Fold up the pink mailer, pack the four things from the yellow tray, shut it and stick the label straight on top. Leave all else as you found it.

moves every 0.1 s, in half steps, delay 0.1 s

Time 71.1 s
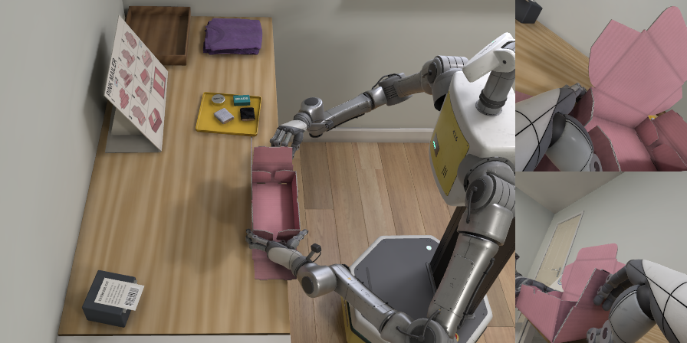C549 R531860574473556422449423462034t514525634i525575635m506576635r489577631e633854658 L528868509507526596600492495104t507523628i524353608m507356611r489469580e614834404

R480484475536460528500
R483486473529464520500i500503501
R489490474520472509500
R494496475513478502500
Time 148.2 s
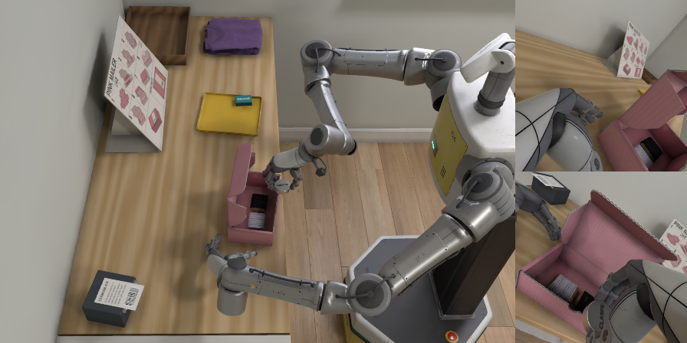C549 R528847531501600500401501511043t514522634i525579635m506582635r488575631e556795618 L494860488547541578588484455103t509508634i525389635m506389635r488389632e577818427

R421524455t499511498e492506444
R419538479t500511498
R440552494t500511498
R471564502t500511499
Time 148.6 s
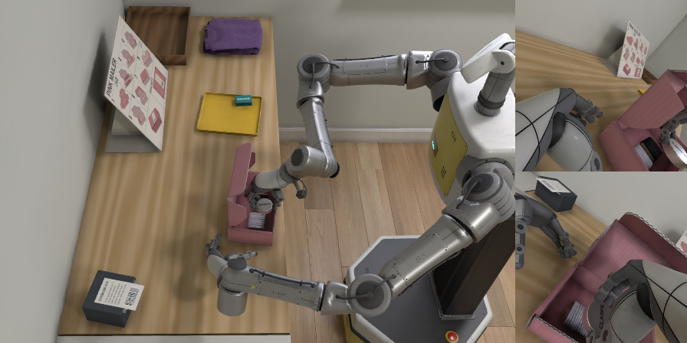C549 R513853518501600501401501512043t514522634i525579635m507582635r488575631e553796603 L494860488547541578588484455103t509508634i525389635m506389635r488389632e578818427

R493562507t500511499
R501544506t500511499
R501524506498500501500t500511498
Rt500511498
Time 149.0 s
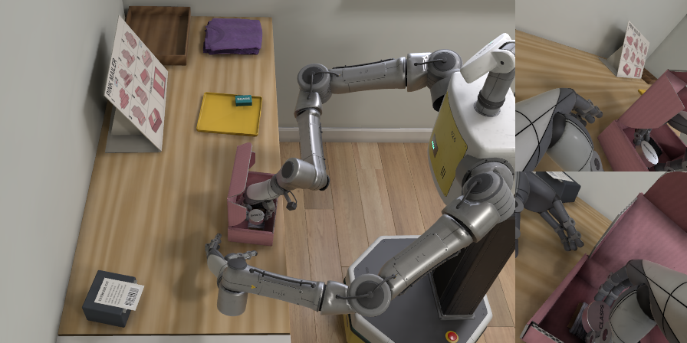C549 R509865518500600500401500512043t514522634i525579635m507582635r488575631e555804602 L494860488547541578588484455103t509508634i525389635m506389635r488389632e578818427

Rt500511498
Rt500511498m500495499
Rt500511498
Rt500511498
Rt500511498
R500498504t500511498
Rt500511498
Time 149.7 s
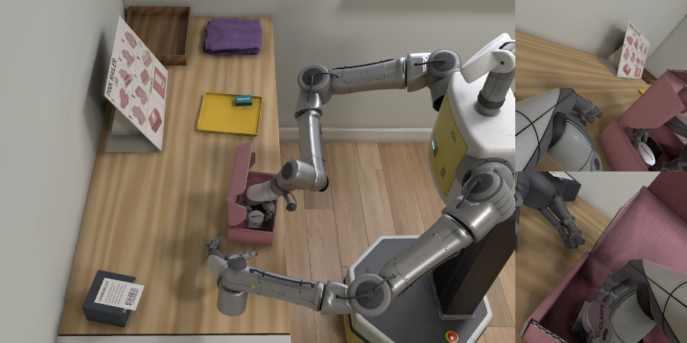C549 R509866518500600500401500512042t514522634i525579635m507582635r488575631e555805603 L494860488547541578588484455103t509508634i525389635m506389635r488389632e578818427

Rt500511498
Rt500511498
Rt500511498
Rt500508498i499496499m500496499
Rt500503500i500499500m500499500
Rt500499500i500501500m500501500
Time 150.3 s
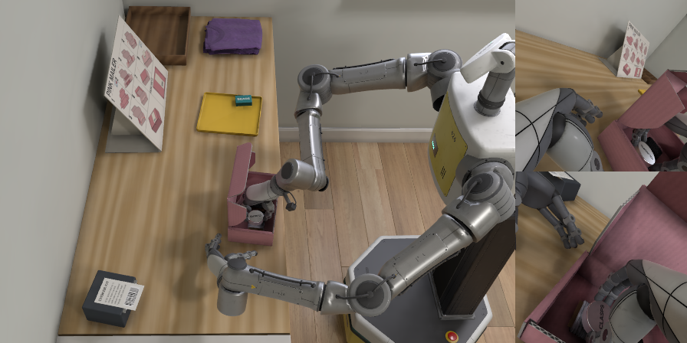C549 R509866519500600500401500512043t514521634i525579635m507582635r488575631e555805603 L494860488547541578588484455103t509508634i525389635m506389635r488389632e578818427

Rr500501500
Ri500501500m500501500r500502500
Rt500499500i500501500m500501500
Rt500497500i500503500m500503500r500504500
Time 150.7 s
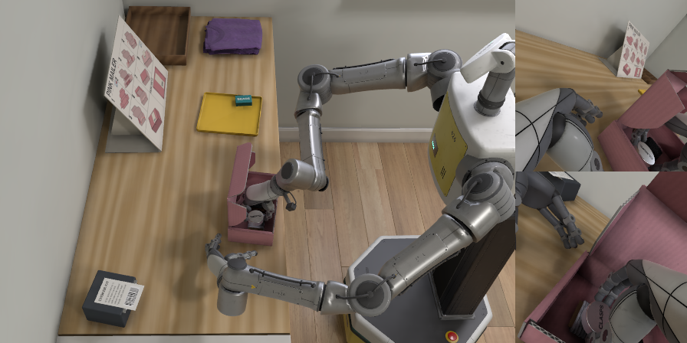C549 R509866519500600500401500512046t514520634i525581635m507583635r488577631e555805603 L494860488547541578588484455103t509508634i525389635m506389635r488389632e578818427

Rt499495500i500505500m500505500r500507500
Rm500504500r500509500
Rm500501500
R502492503m500499500
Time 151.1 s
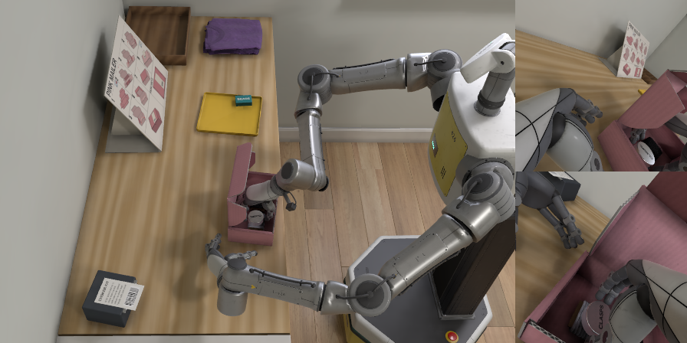C549 R509866519500600500401500512055t513516634i525585635m507588635r488585631e555804603 L494860488547541578588484455103t509508634i525389635m506389635r488389632e578818427

R502462503e494474501
R507432503e490456503
R526424505
R550434509
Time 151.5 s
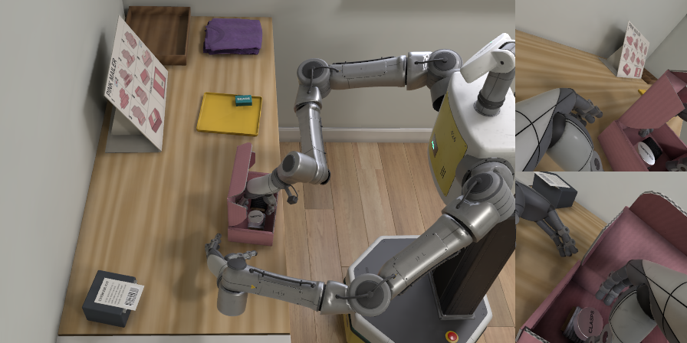C549 R510857519500600500401500512055t513515634i525586635m507586635r488586631e554799604 L494860488547541578588484455103t509508634i525389635m506389635r488389632e578818427

R574452521
R586468537e504490537
R569484571502498499500e512492570
R545494604502496499500e525494606
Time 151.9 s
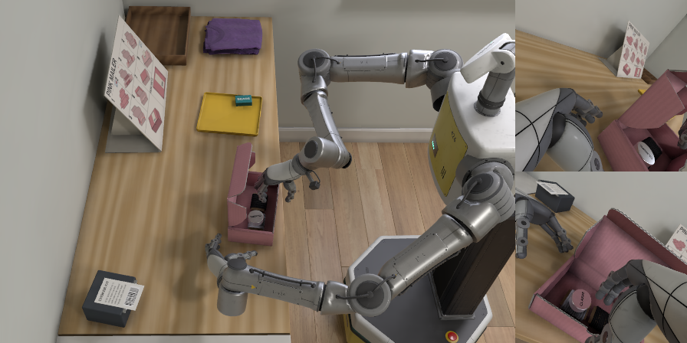C549 R525847525499600500401499512055t513515634i525586635m507586635r488586631e554795610 L494860488547541578588484455103t509508634i525389635m506389635r488389632e578818427

R530500622501494497500e538496620
R524500628e549490627
R521500627502498499500e558486622
R515500624502500499500e566484616
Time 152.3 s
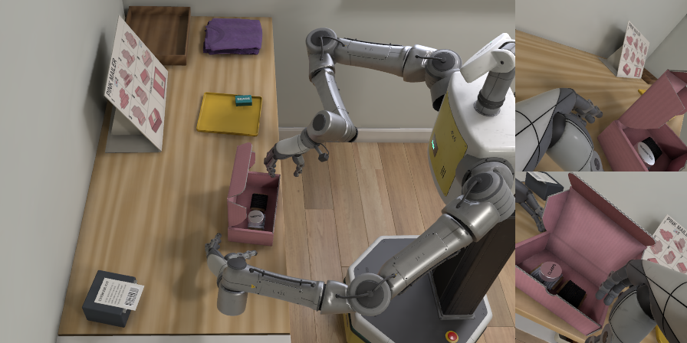C549 R531847551499600500400499509055t513515634i525586635m507586635r488586631e562793635 L494860489547541578588484455103t509508634i525389635m506389635r488389632e577818427

R487502620501512497500e562480594
R462504619499526498500e555478574
R463506612500538500500
R476504606500546500500
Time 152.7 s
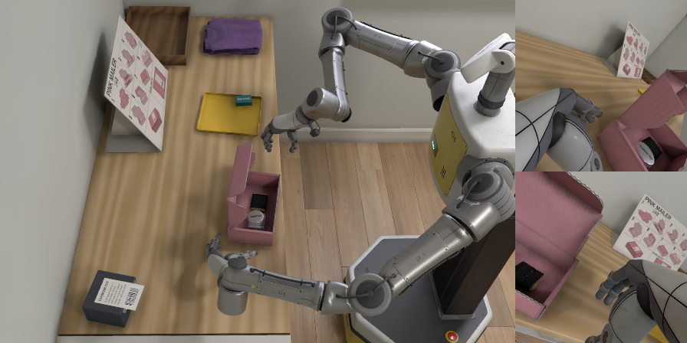C549 R527848577500600499402500521055t513515634i525586635m507586635r488586631e575789656 L494860489547541578588484455103t509508634i525389635m506389635r488389632e578819427

R475504602503550501500
R469506599503550501500e517492516
R461506597503550501500
R458504596501550502500
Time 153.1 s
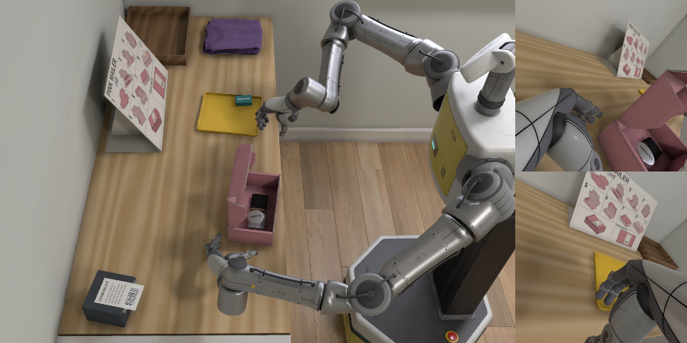C549 R520849599500600500417500555055t513515634i525586635m507586635r488586631e582787664 L494860489547541578588484455103t509508634i525389635m506389635r488389632e578819427

R458506596500550500500
R457504594500550500500
R457504594503550501500e494502494
R457504594503548501500e489502490
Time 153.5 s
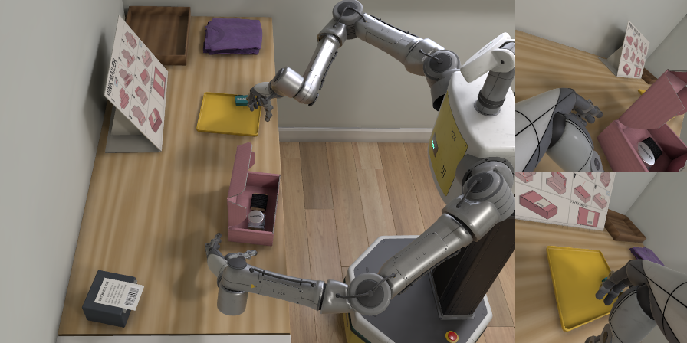C549 R511851620500600499443501582055t513515634i525586635m507586635r488586631e585787666 L494860489547541578588484455103t509508634i525389635m506389635r488389632e577818427

R457504594503548501500e484506486
R457508594503548501500e482508483
R459516590501544502500
R466526582501536502500
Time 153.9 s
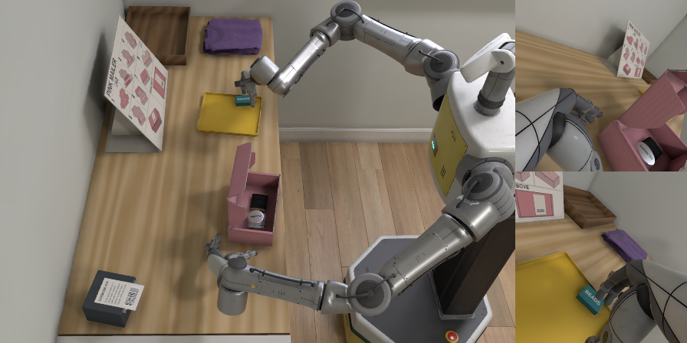C549 R501853642501600499476501597055t513515634i525586635m507586635r488586631e583788664 L494860489547541578588484455103t509508634i525389635m506389635r488389632e578819427

R479544565503522501500
R488552545
R496536524
hold
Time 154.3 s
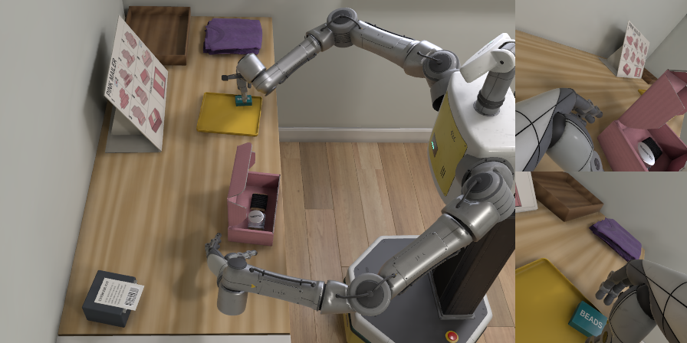C549 R496862655501600499490501599055t513515634i525586635m507586635r488586631e581793662 L494860489547541578588484455103t509508634i525389635m506389635r488389632e578819427

hold
hold
hold
hold
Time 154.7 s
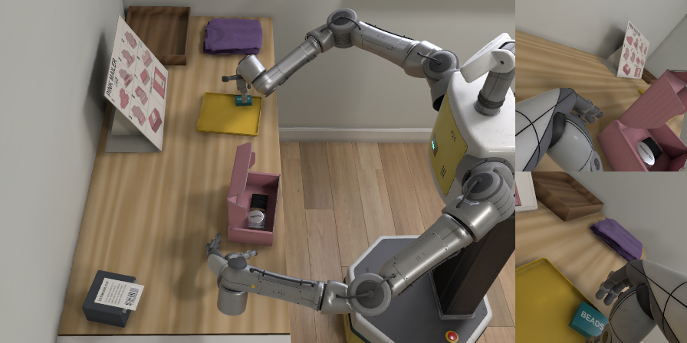C549 R496863655500600500489500599055t513515634i525586635m507586635r488586631e581794662 L494860489547541578588484455103t509508634i525389635m506389635r488389632e578819427

R502498496
R501498495
R501498495
hold
hold
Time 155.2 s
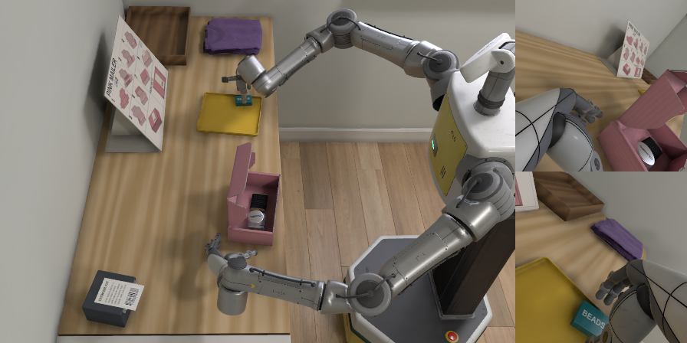C549 R496863654500600500489500599055t513515634i525586635m507586635r488586631e581794662 L494860489547541578588484455103t509508634i525389635m506389635r488389632e578819427

hold
R505518497500504500500t500501500m500499500
R506536494500508500500
R504528491
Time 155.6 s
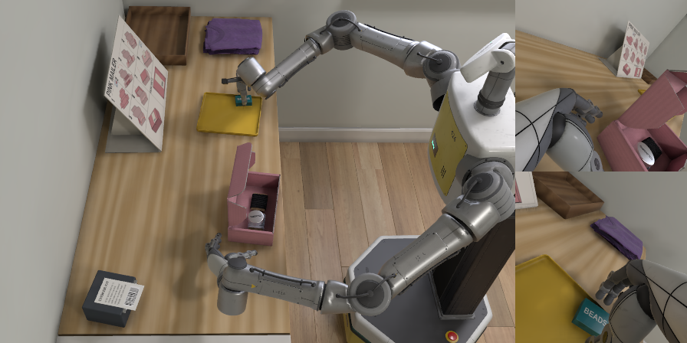C549 R496866654501600500491500600054t513515634i525586635m507586635r488586631e581795661 L494860489547541578588484455103t509508634i525389635m506389635r488389632e578819427

R503508489
R503500486
R503498486
R502500492
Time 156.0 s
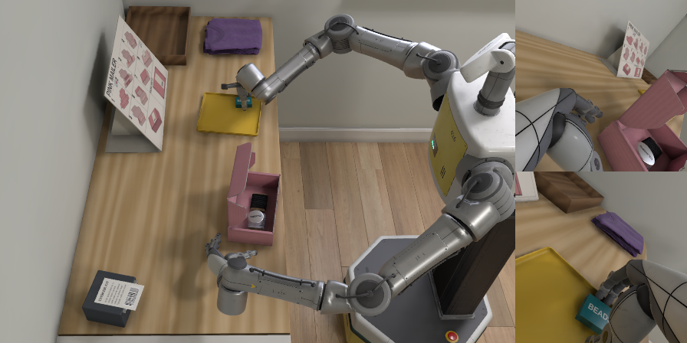C549 R497869651500600500493500600054t513516634i525586635m507586635r488586631e580797660 L494860489547541578588484455103t509508634i525389635m506389635r488389632e578819427

R502502496
R503506501
R503506501
hold
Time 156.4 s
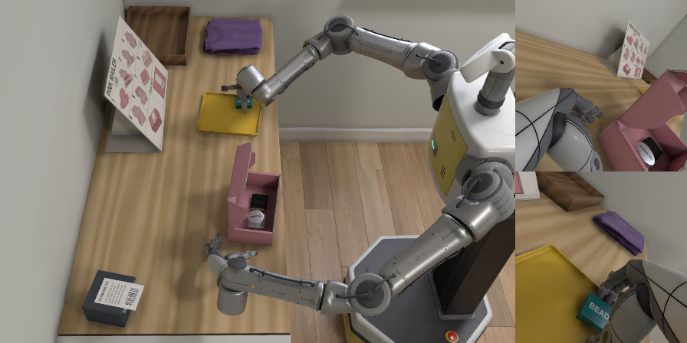C549 R497870651501600500493500600054t513516634i525586635m507586635r488586631e579798659 L494860489547541578588484455103t509508634i525389635m506389635r488389632e578819427

R502500499
Re493498493
hold
hold
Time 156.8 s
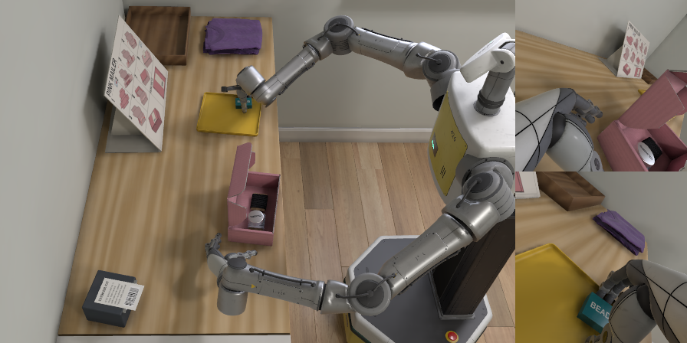C549 R496870651500600500493500600054t513516634i525586635m507586635r488586631e579798659 L494860489547541578588484455103t509508634i525389635m506389635r488389632e578818427

hold
hold
R503496501
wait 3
Rt501504500i500497500m500496500r500496500
Rt501507500i500493500m500493500r500493500
Rt502510500i500490500m500490500r500490500
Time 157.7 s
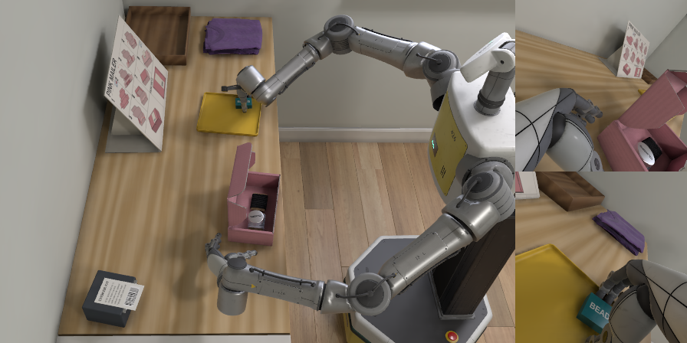C549 R497870651500600500493500600053t513516634i525585635m507585635r488586631e579798659 L494860489547541578588484455103t509508634i525389635m506389635r488389632e578818427

Rt502511500i500489500m500489500r500489500
Rt501504500i500496501m500499500r500494500
Rt500504499i499500500m500500499r500497500
Rt501509498i499499499m500500499
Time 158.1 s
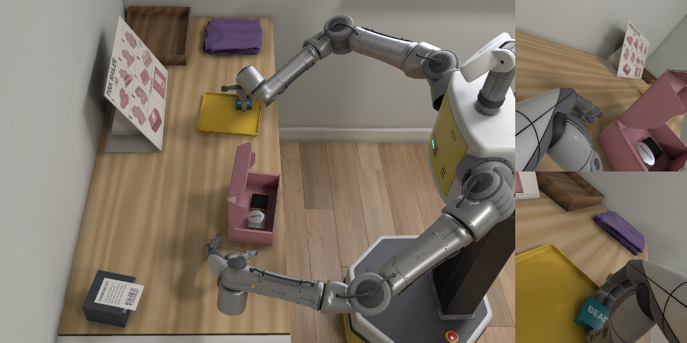C549 R497870651500600500493500600037t514523635i526576636m507576636r488575632e579798659 L494860489547541578588484455103t509508634i525389635m506389635r488389632e578818427

Rt501512497i499496498m500498499
R503486501t500510498
R504466500t501511498i500493499m500495499r500497499
R503450498t500511498
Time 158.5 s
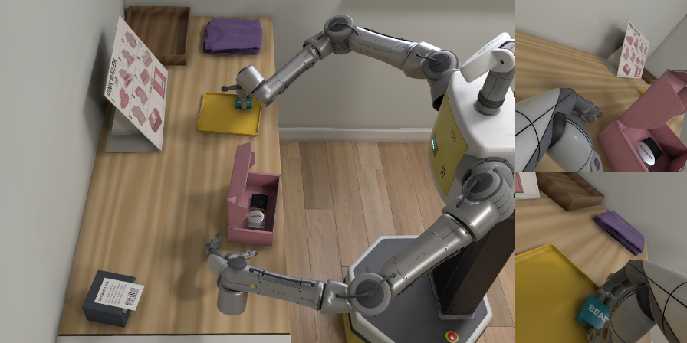C549 R497870651501600500493500600036t514525634i525577635m507577635r488576632e579797659 L494860489547541578588484455103t509508634i525389635m506389635r488389632e578818427

R503446498t500511498
R502458499t500512498r500498499
R500478500t500512498
Rt500512497
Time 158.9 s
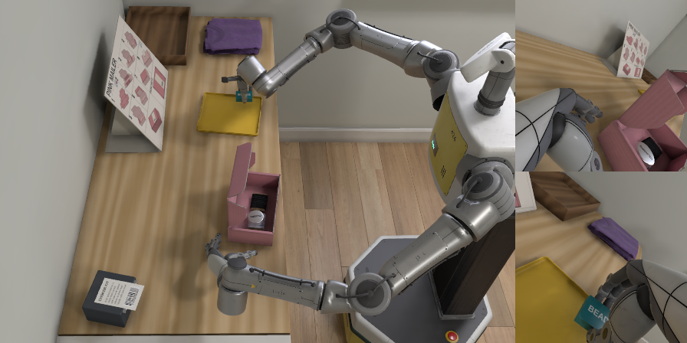C549 R497860651500600500493500600035t514524634i525576635m507576635r488575631e580793661 L494860489547541578588484455103t509508634i525389635m506389635r488389632e578818427

Rt500512497m500497499r500499500
Rt500512497
R510482482500496500500t500512498
R519454451500490500500t500512498e498476501
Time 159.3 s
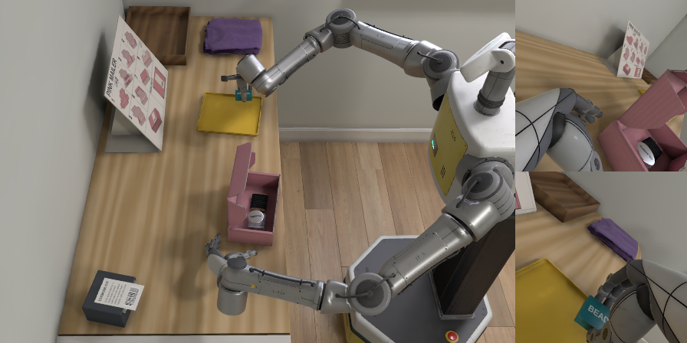C549 R497859651500600500493500600035t514525634i525576635m507576635r488576631e580793661 L494860489547541578588484455103t509508634i525389635m506389635r488389632e578818427

R530446426501478502500t500512498e500472504
R537466412500464500500t500512498e508482509
R544488407499454498500t500512498
R544496407499450498500t500512498
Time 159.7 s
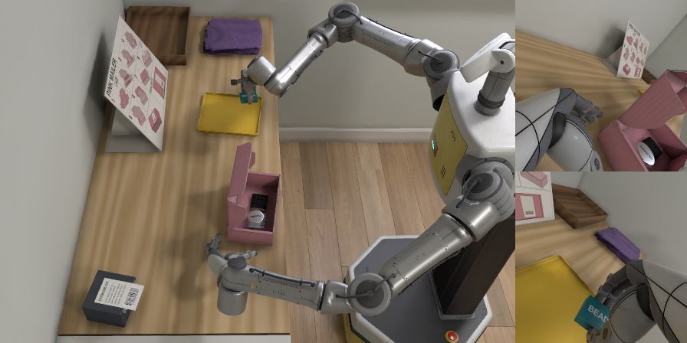C549 R502851637499600501476499597035t514525634i525577635m507576635r488576631e581788663 L494860489547541578588484455103t509508634i525389635m506389635r488389632e578819427

R544494407499450498500t500512498
R547494404499450498500t500512498
R547494404499450498500t500512498e494500494
R546494406497450499500t500512497e494500494
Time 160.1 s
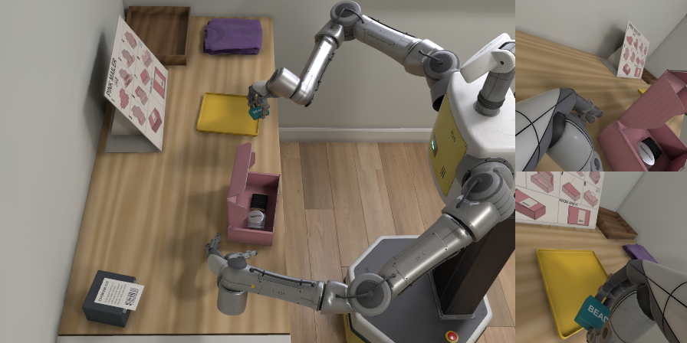C549 R511850617500600501442499582035t514525634i525577635m507576635r488576631e583788664 L494860489547541578588484455103t509508634i525389635m506389635r488389632e577819427

R546494406497450499500t500512497e488500488
R546496406499450498500t500512497
R540494405499450498500t500511498
R532494403499450498500t500511498
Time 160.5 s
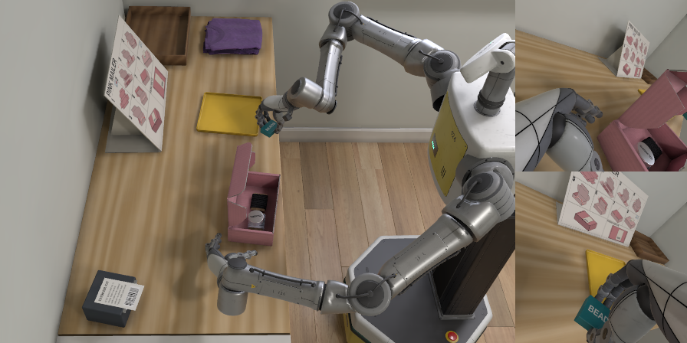C549 R521849596500600501416499555035t514525634i525577635m507576635r488576631e581788663 L494860489547541578588484455103t509508634i525389635m506389635r488389632e577819427

R531494401498452501500t500511498e471508468
R537494395498452501500t500512498e466508460
R538494390499460498500t500512498e457514444
R528494385499474498500t500512498e444516424
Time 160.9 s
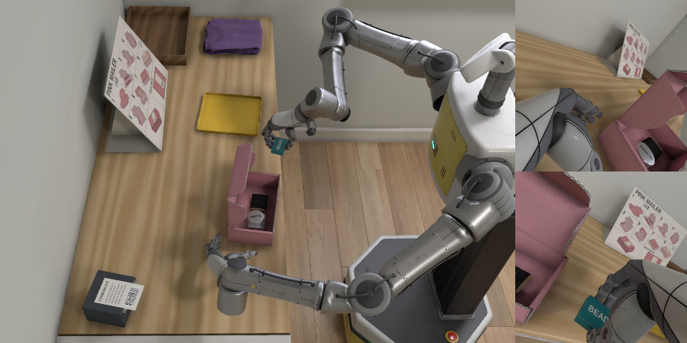C549 R528848575500600501402499521036t514525634i525577635m507576635r488576631e575790656 L494860489547541578588484455103t509508634i525389635m506389635r488389632e577818427

R510498382t500512498e437518400
R488498381498500501500t500511498e438520388
R463502396498506501500t499511498e450514395
R435512427t499512498e468510421
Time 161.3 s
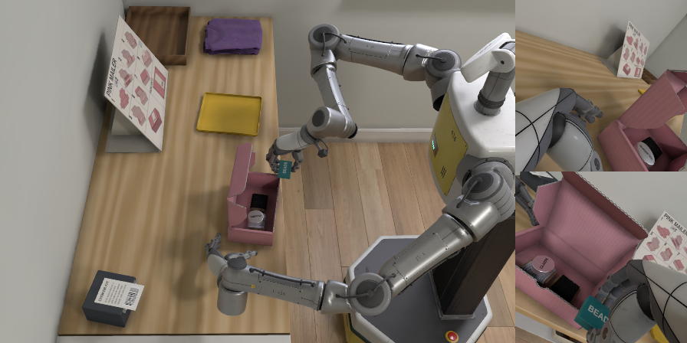C549 R530847549500600501401500510035t514525634i525577635m507576635r488576631e562793636 L494860488547541578588484455103t509508634i525389635m506389635r488389632e577818428

R422524461t499512498e484514451
R424538483t499512498e493520469
R446554496t499512497e499532479
R475564501t499512497e504542488
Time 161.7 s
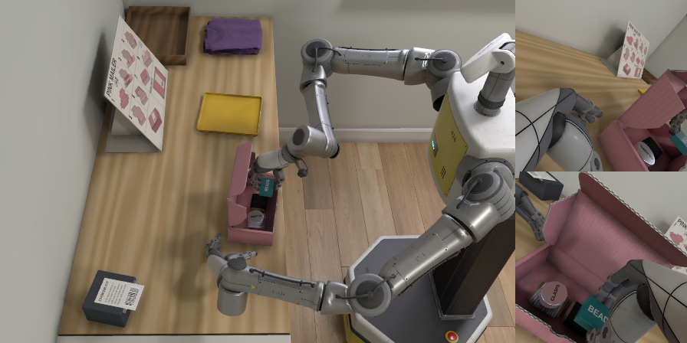C549 R515853537501600501401501512035t514525635i525577635m507576635r488576631e557796622 L494860488547541578588484455103t509508634i525389635m506389635r488389632e578818427

R494560506t499512497e508540498
R501542506t499511498e506528499
R503524505t499511498
Rt499511498
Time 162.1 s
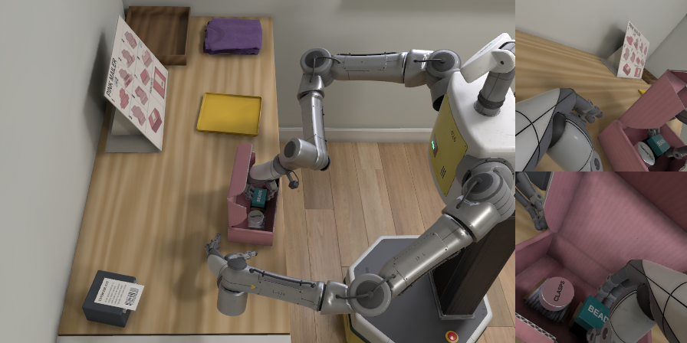C549 R511865537500600500401500512035t514525634i525577635m507576635r488576631e558803621 L494860488547541578588484455103t509508634i525389635m506389635r488389632e578818427

Rt499512498
Rt499512498
R501498502t499512498
Rt499511498
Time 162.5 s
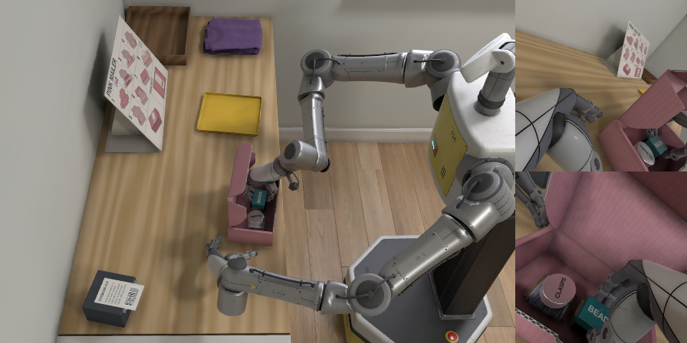C549 R511866537500600500401500512035t514525634i525577635m507576635r488576631e558804621 L494860488547541578588484455103t509508634i525389635m506389635r488389632e578818427

R501498502t499511498r501498499
R500498504t499512498
Rt499512498
Rt499512498r500499500
Rt499512497
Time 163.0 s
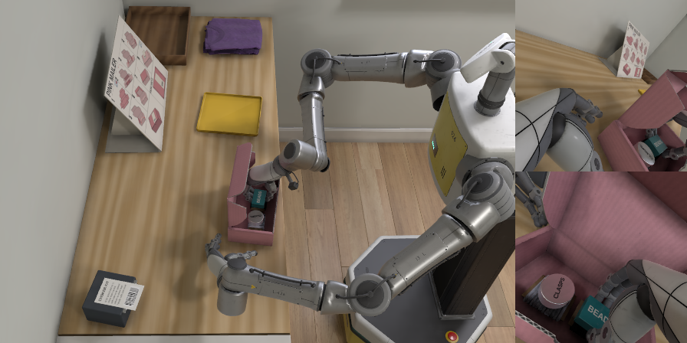C549 R511866538500600500401500512035t514525635i525576635m507576635r489576631e558804621 L494860488547541578588484455103t509508634i525389635m506389635r488389632e578818427

Rt499512497
Rt499509498i499495499m499497500r500499500
Rt500503500i500498500m500499500
Rt500499500i500501500m500501500r500500499
